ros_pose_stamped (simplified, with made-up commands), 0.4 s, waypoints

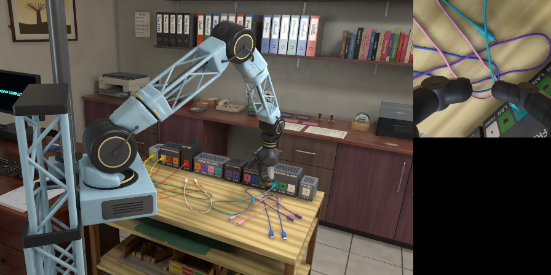R 741 255 907, 2 11 -99, 15 98 11, 20, tips 0 -23 158, 30 123 159, 0 20 160, -30 125 157. Base. Camera -9 -986 1565, 33 89 -31, 94 -34 4
pose: {position: {x: 0.7409, y: 0.2551, z: 0.9069}, orientation: {x: 0.074, y: 0.996, z: 0.054, w: 0.007}}
gripper: {position: 0.0195}
thumb: {thumb_x: 0.0000, thumb_y: -0.0226, thumb_z: 0.1576}
index: {index_x: 0.0303, index_y: 0.1228, index_z: 0.1588}
middle: {middle_x: 0.0000, middle_y: 0.0203, middle_z: 0.1599}
ring: {ring_x: -0.0303, ring_y: 0.1248, ring_z: 0.1569}
base: {forward: 0.0000, left: 0.0000, turn_left: 0.000}

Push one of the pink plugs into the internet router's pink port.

pose: {position: {x: 0.7040, y: 0.2359, z: 0.9077}, orientation: {x: 0.305, y: 0.951, z: 0.051, w: 0.016}}
thumb: {thumb_x: 0.0000, thumb_y: -0.0224, thumb_z: 0.1577}
index: {index_x: 0.0303, index_y: 0.1250, index_z: 0.1572}
middle: {middle_x: 0.0000, middle_y: 0.0202, middle_z: 0.1598}
ring: {ring_x: -0.0303, ring_y: 0.1249, ring_z: 0.1565}
